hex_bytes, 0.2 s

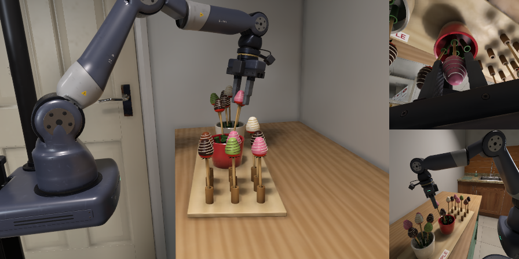R 133 165 938, -20 97 -12, 68 5 -74, 32. Base. Camera 371, -1 26 97, 100 5 0

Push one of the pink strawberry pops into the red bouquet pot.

7FA8038FB800800800B9F800800800
